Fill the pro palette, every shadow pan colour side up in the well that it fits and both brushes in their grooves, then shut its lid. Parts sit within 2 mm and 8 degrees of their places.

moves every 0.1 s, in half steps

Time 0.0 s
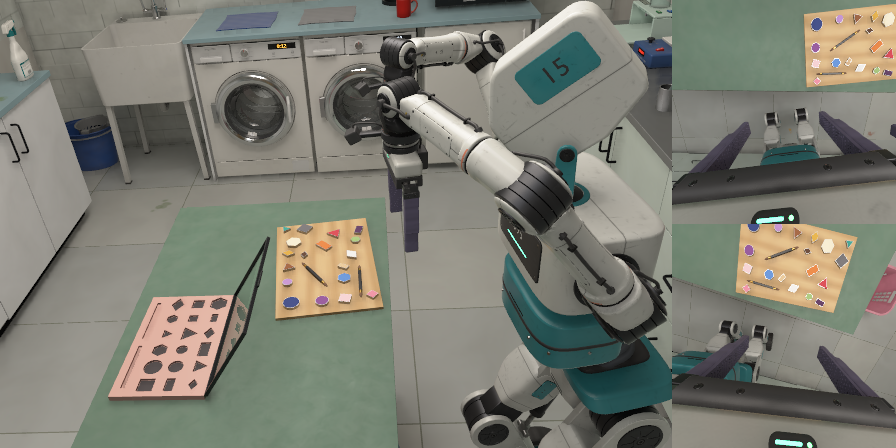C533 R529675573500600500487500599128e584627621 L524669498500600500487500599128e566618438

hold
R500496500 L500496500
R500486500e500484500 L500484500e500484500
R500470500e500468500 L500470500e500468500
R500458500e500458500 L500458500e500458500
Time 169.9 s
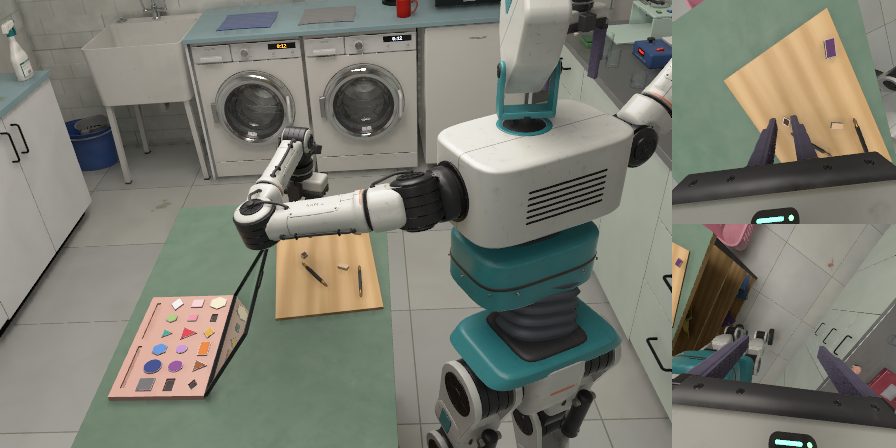C533 R631644605500600500593500538128e691597565 L469723581496600503595505470026e454664504

L593516560498492496500e522516579
L593516560498492496500
L593516562500492496500
L591518558500494496500
L576516549498496496500
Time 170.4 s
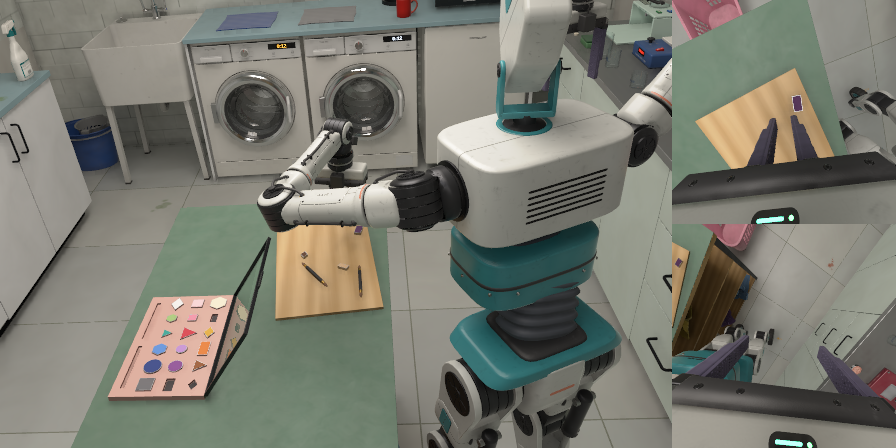C533 R631644605500600500593500538128e691597565 L494728597499600500597501476026e463669527

L560516537500496498500
L537514524500496498500
L519510511
L506506504
hold
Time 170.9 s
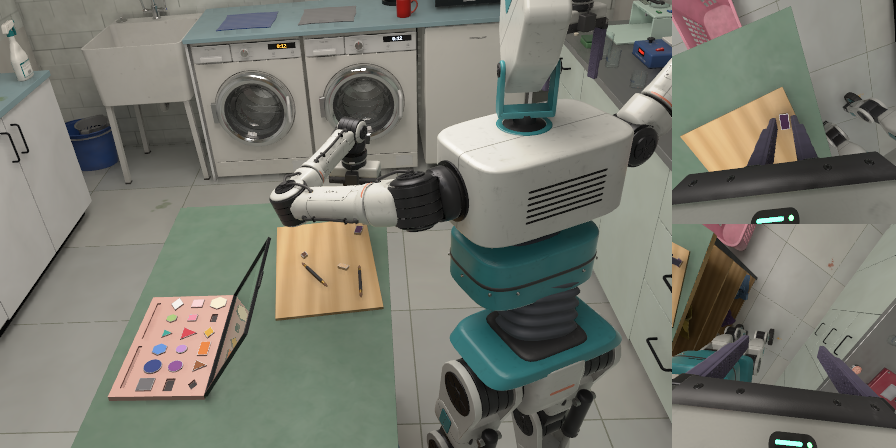C533 R631644605500600500593500538128e691597565 L501731601500600500598500478026e469671534

hold
hold
L500512494
L498522490
L498524492
L500518496
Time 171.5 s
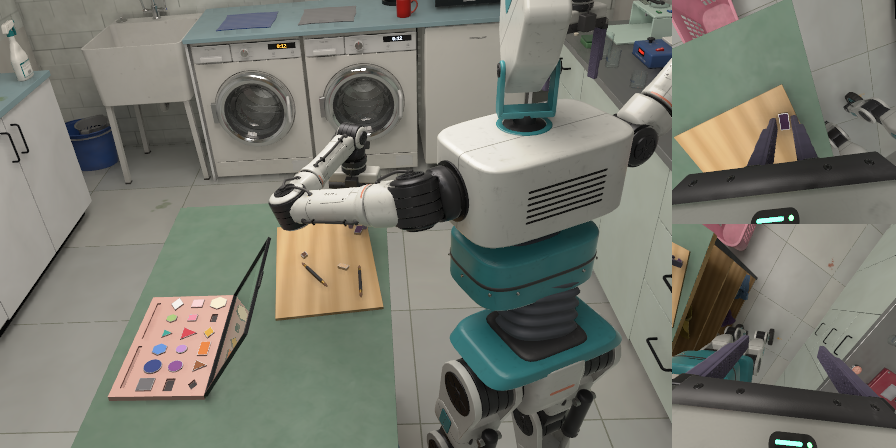C533 R631644605500600500593500538128e692597565 L501734600500600500598500478026e468673533

L500514498
L500508500
L500504502
hold
L500500500
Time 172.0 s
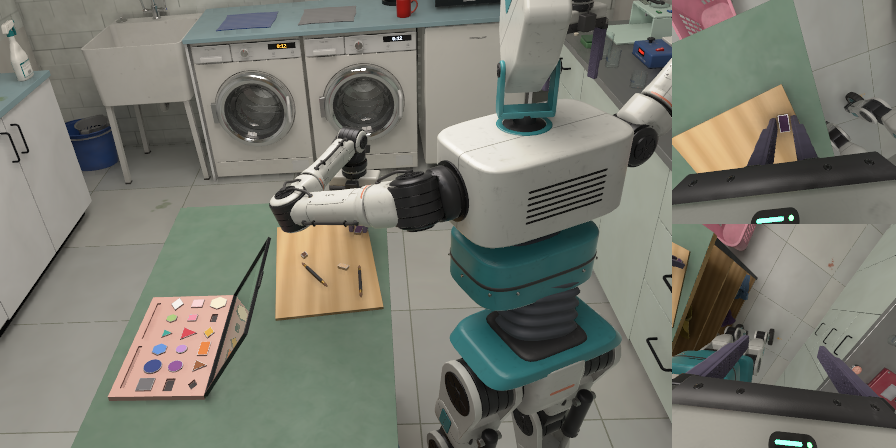C533 R631644605500600500593500538128e692597565 L501736600500600500598500478026e468674533

hold
hold
hold
L500500500500500500474
hold
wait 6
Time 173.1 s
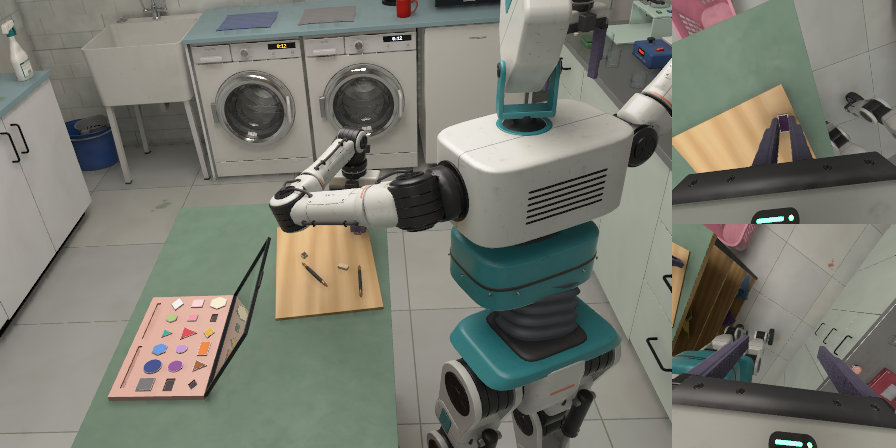C533 R631644605500600500593500538128e692597565 L501736600500600500598500478017e468674532

L498490498
L492480494
L471472481502500500500
L448472464
L428474451502498500500
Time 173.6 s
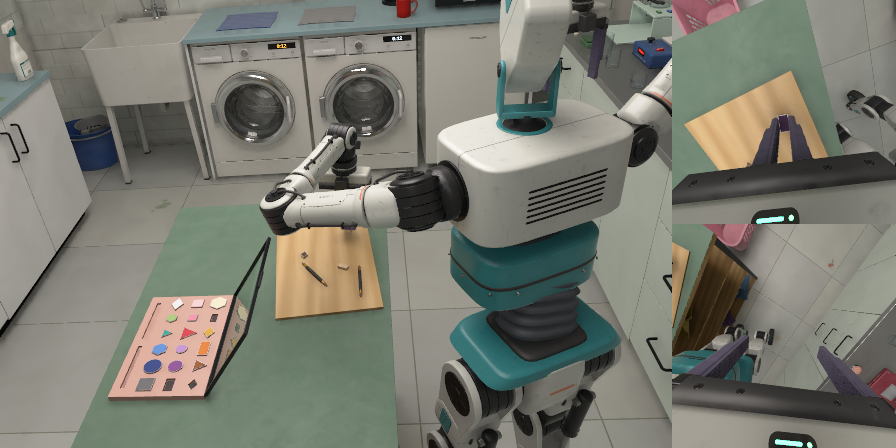C533 R631644605500600500593500538128e692597565 L493730594500600501598500478017e464672527

L413476444502498502500
L409476442502498502500e462470420
L407478442500498502500
L407478444500496502500
L407480444502496500500
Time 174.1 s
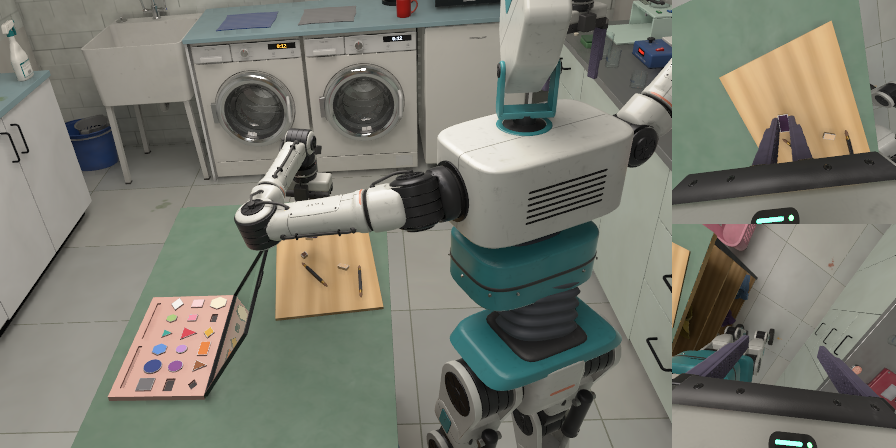C533 R631644605500600500593500538128e692597565 L468724579499600504598502481017e455665505

L407480442
L407480440502496502500
L409480440
L411482438500496500500
L413486432500496500500
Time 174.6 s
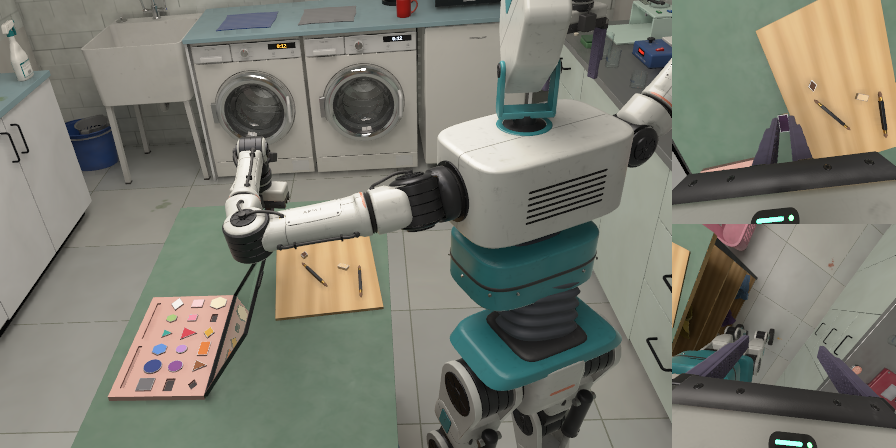C533 R631644605500600500593500538128e692597565 L443719562499600505599502484017e453658486

L417488428500496500500
L420490423498494498500
L426494419
L434500413498496498500
L440504407496494498500
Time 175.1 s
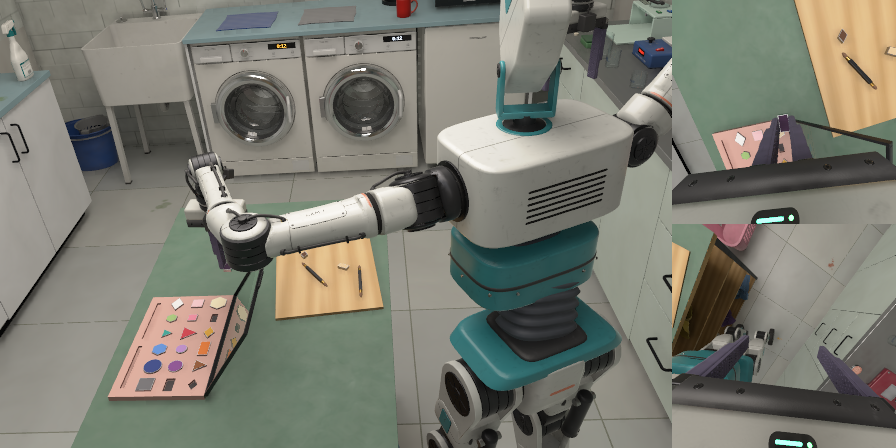C533 R631644605500600500593500538128e692597565 L422717540501600504599500488017e455652471

L448510402496494496500
L453514400496496496500
L459516398496496496500
L465518395496496496500
L469522393494498496500
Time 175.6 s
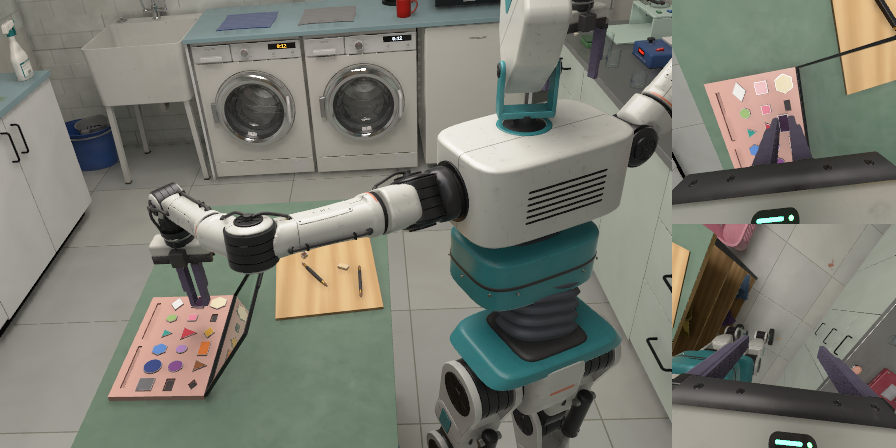C533 R631644605500600500593500538128e691597565 L411722512504600500600496492017e459645460

L471522395494498496500e515488471
L473524395494496496500
L475524393496496496500
L477524391496498496500
L477522397494498496500
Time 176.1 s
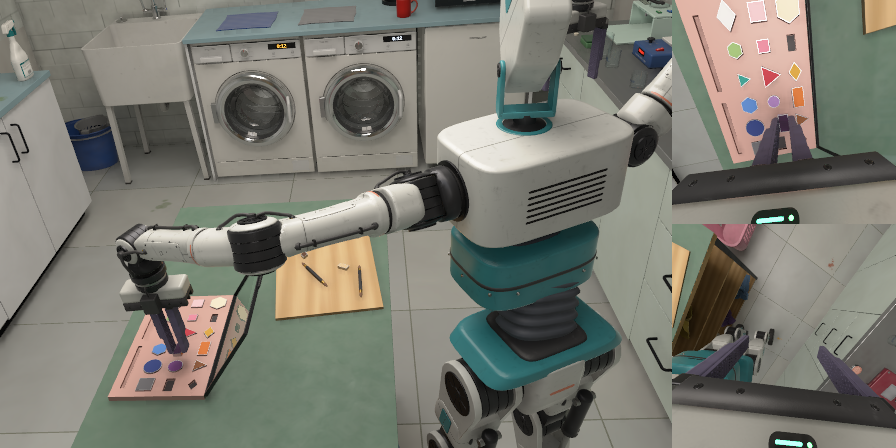C533 R631644605500600500593500538128e692597565 L404728483509600496599491495017e462641454

L482522413
L485520431496500498500
L490514454
L495510478
L500504492
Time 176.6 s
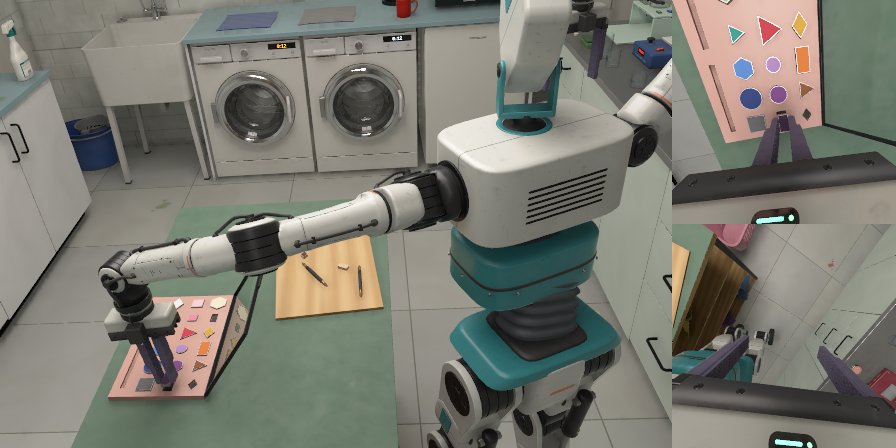C533 R631644605500600500593500538128e692597565 L401732469510599494599490495017e462642454

hold
L500500500
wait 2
L500508500
L500514502
L500514502
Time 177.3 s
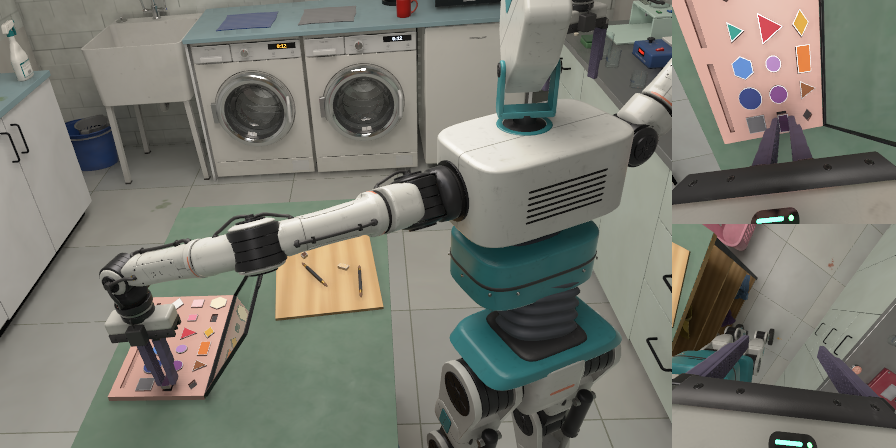C533 R631644605500600500593500538128e692597565 L401734470510599494599490495017e462642454

L500508502
L498504502
L496502502
L496502502502500504500
L498502502504500508500
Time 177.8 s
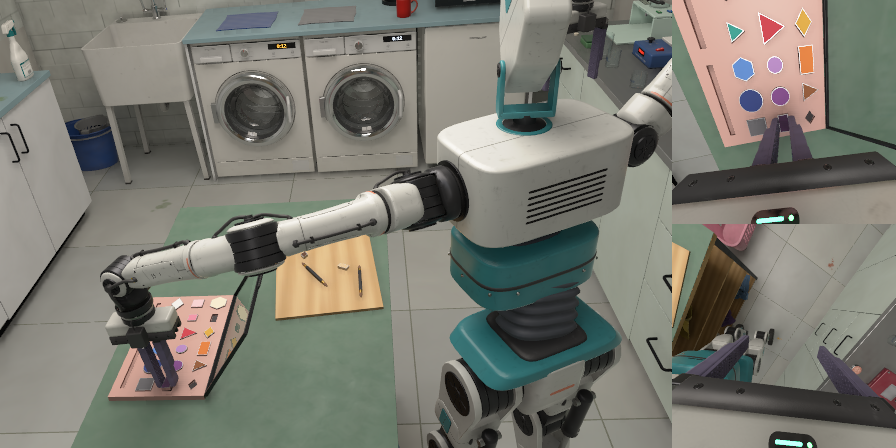C533 R631644605500600500593500538128e692597565 L400735470509599494599490495017e462643455

L500502500507500512500
L500504500509500512500
L502504500506500508500
L502504500504500506500
hold
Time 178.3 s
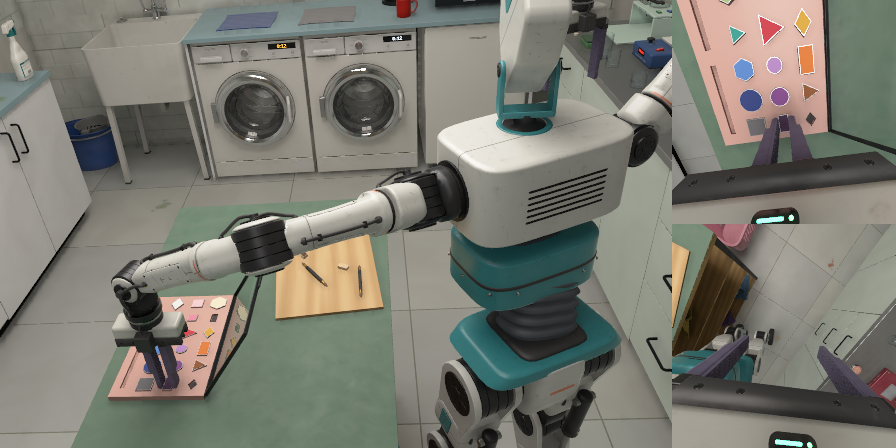C533 R631644605500600500593500538128e692597565 L400736470500600500600500495017e466639449

hold
hold
L500500500500500500510
L500500500500500500506
hold
hold
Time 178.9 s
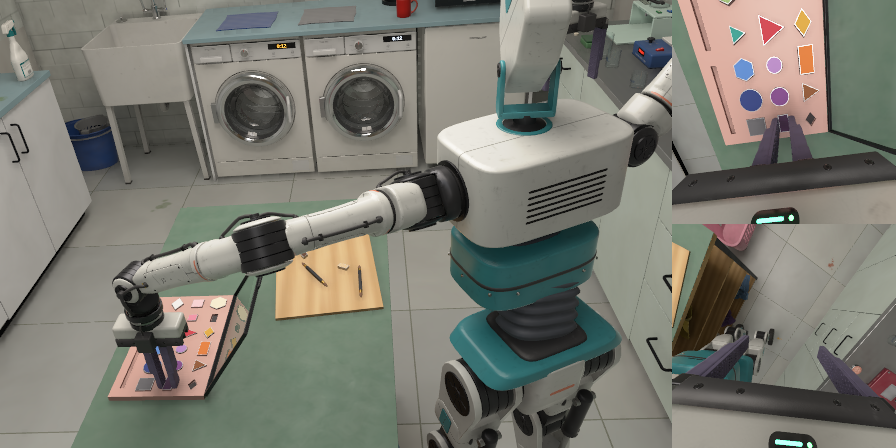C533 R631644605500600500593500538128e692597565 L400736470500600500600500495023e466639449

hold
hold
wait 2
L500490502
L502480508
L507472530502496502500
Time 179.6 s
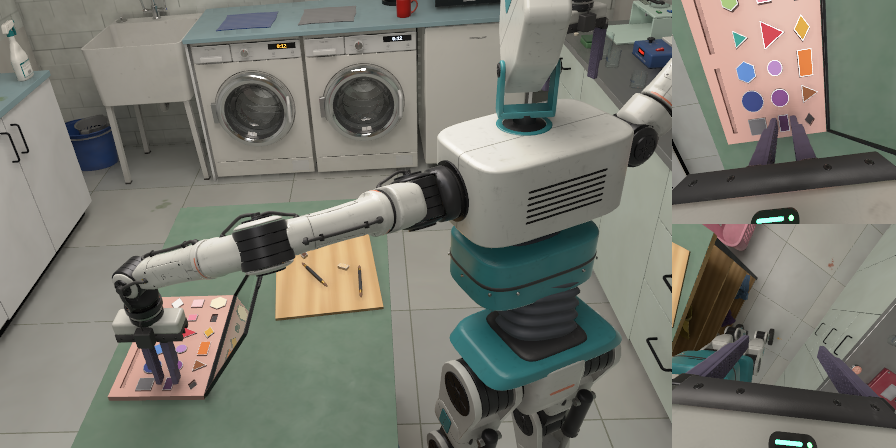C533 R631644605500600500593500538128e692597565 L401733472500600500600500495023e466638448

L512470555
L518470579502494502500
L520474593502492502500
L521476601502490502500
L521478603504488500500
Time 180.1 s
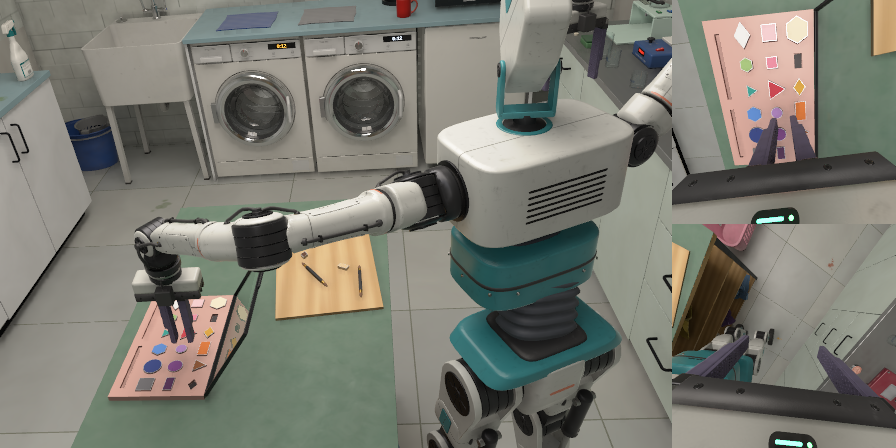C533 R631644605500600500593500538128e691597565 L406726495497600502600503503023e466637450

L521480603504488500500
L521482603502486502500
L523484603502486502500
L527484601504484500500
L531486601504484500500
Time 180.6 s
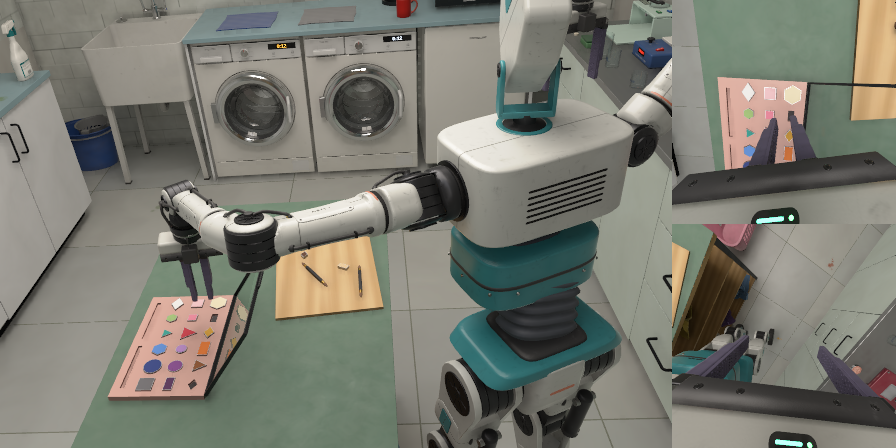C533 R631644605500600500593500538128e691597565 L412721523496600504598503517023e460643459

L535490601502482500500
L542494598502482500500
L550496594502482498500
L558502585500482498500
L566508581498482498500
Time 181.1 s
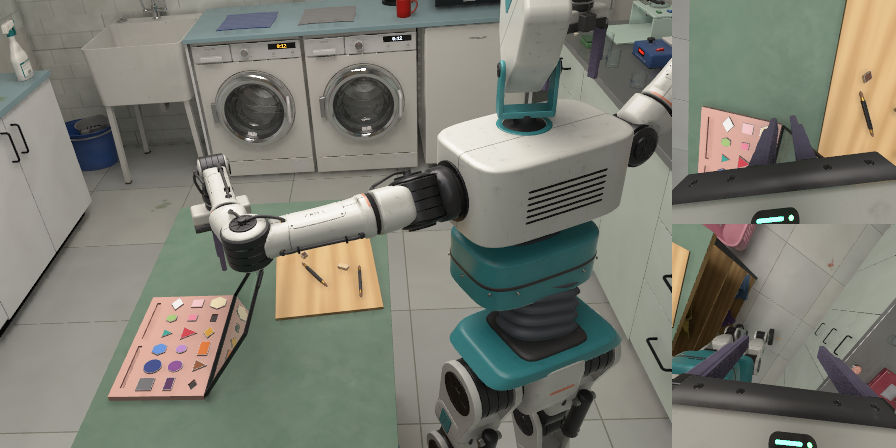C533 R631644605500600500593500538128e691597565 L426720548496600504594502534023e454654473

L572514577498484498500
L577518571500486496500e494524550
L583520564500488496500e496520552
L585520560498488496500
L587522556498490496500
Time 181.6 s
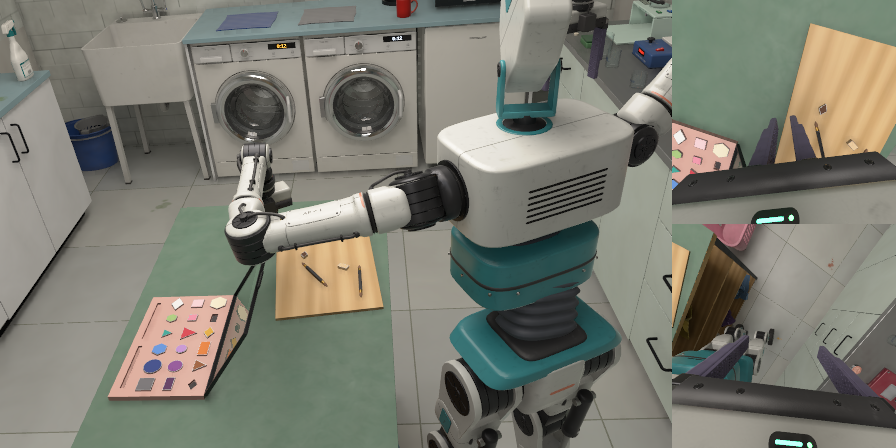C533 R631644605500600500593500538128e692597565 L448725567498600502589501545023e453661489

L585524554498492498500
L574522545498494498500
L558518535498496498500
L535514520500498498500
L517512511500498498500
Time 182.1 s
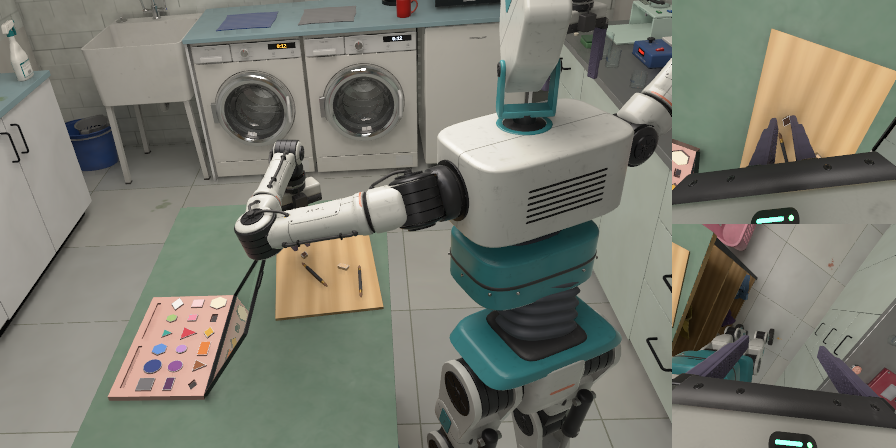C533 R631644605500600500593500538128e692597565 L464730576500600500587500549023e455668501

L508506504
L502502502
L500500500
hold
L500502498
L502510496
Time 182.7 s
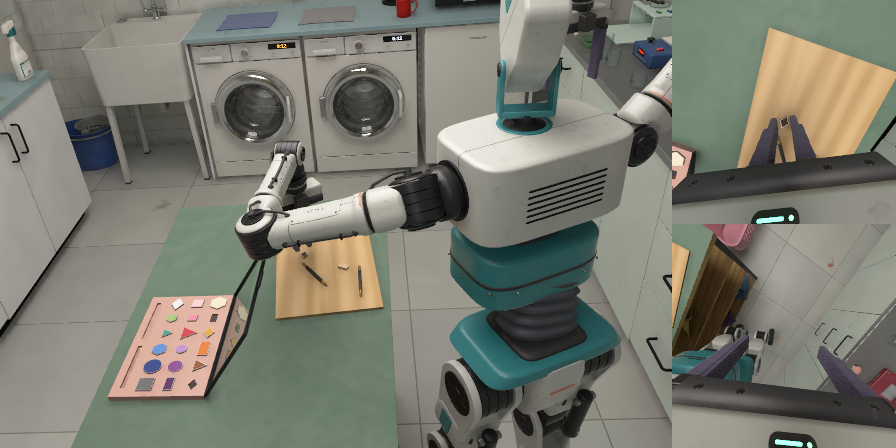C533 R631644605500600500593500538128e692597565 L464731576500600500587500550023e455668502

L504520492500498500500
L504522494
L502520498
L500514500
L500508500
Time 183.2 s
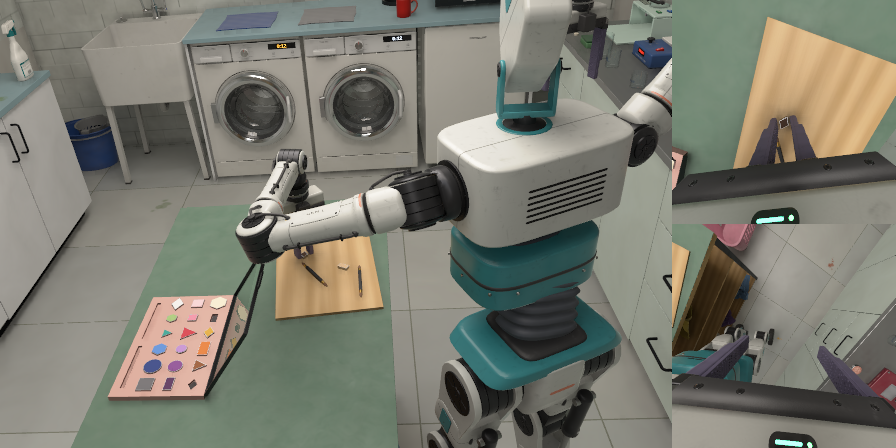C533 R631644605500600500593500538128e692597565 L465736575500600500586500550023e455670501

L500504500
hold
hold
L500500502500500500477
hold
hold
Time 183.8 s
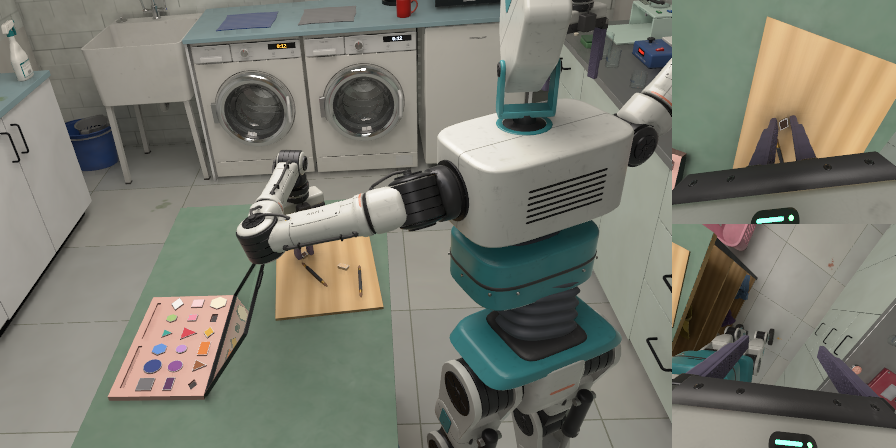C533 R631644605500600500593500538128e692597565 L465736575500600500586500550020e455670501

hold
hold
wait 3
L496490498
L492478494
L473472483502500502500
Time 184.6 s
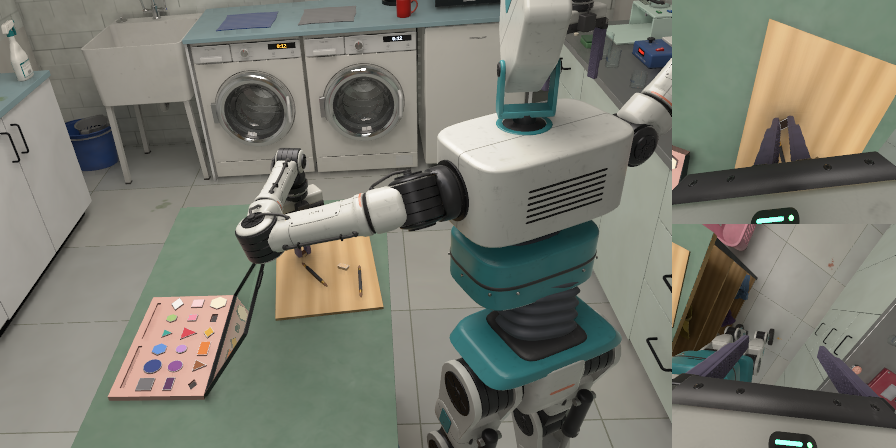C533 R631644605500600500593500538128e692597565 L464734575500600500586500550014e455669500

L453470470
L434468457500500502500
L422468449500498504500
L417470446500498504500
L417472444500500504500
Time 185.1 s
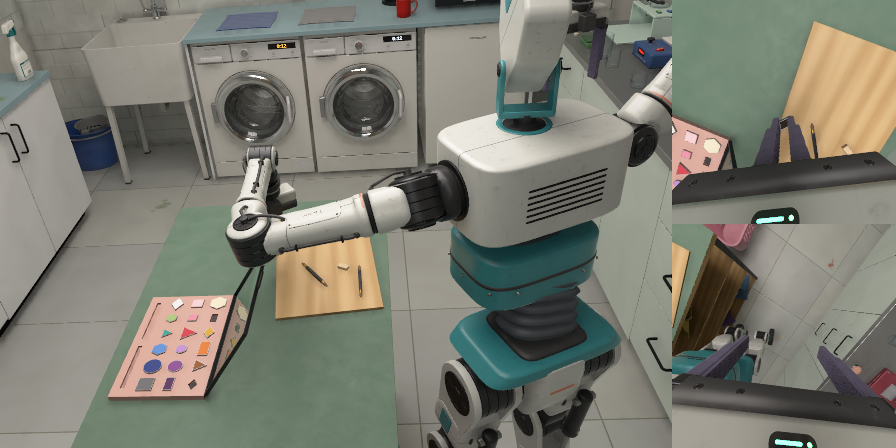C533 R631644605500600500593500538128e692597565 L446726563497600501586502551014e453662488

L419474440500500506500
L421476435
L427478429498498504500
L434482421498498504500
L444488414496498504500
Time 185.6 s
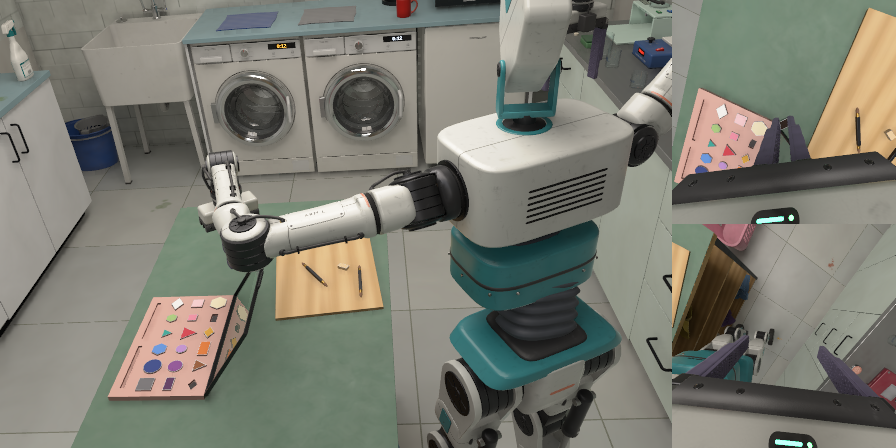C533 R631644605500600500593500538128e692597565 L425719545494600501586505552014e454653473

L454494408
L466504403494498500500
L475512399e523462443
L485516399494500498500
L489518398494500496500
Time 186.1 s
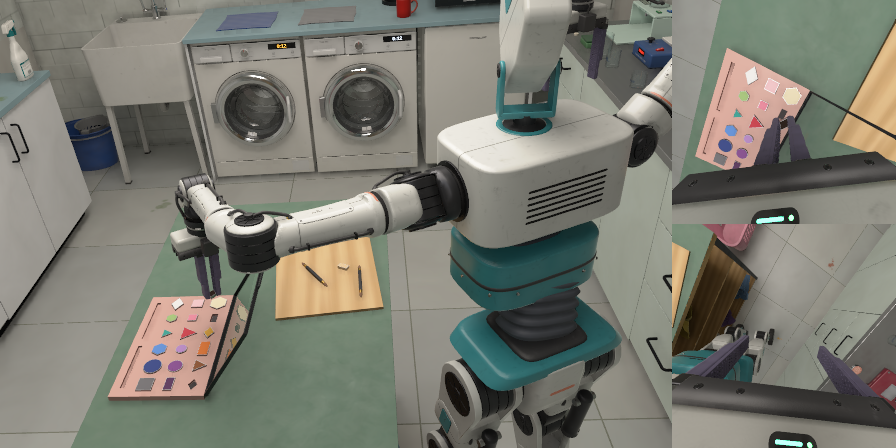C533 R631644605500600500593500538128e691597565 L417721519493600497585507552014e460643457

L491522396492498496500
L493524398494498496500
L495522398494498496500
L493522398494500496500
L493522398496500496500
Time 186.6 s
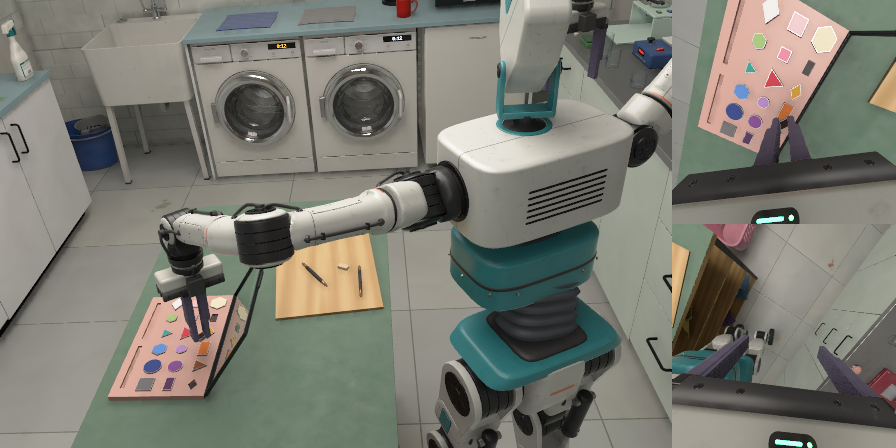C533 R631644605500600500593500538128e691597565 L414727490497600491585507553014e468634448

L492522400496498496500e523488475
L492518414496498498500
L493516434496500498500
L496512458
L499510480
